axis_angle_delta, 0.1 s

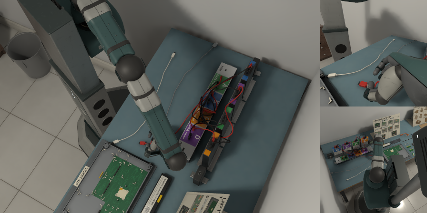R -54 -428 41, -40 46 -79, 76 65 0, 11, tips 18 28 107, 18 65 108, 6 43 74. Base. Camera -281 -939 1431, 24 38 -89, 77 -64 -7

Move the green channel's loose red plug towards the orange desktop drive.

position: 0.1 0.1 0.0; thumb: 0.0 0.0 0.0; middle: 0.0 0.0 0.0
base: 0.0 0.0 0.0
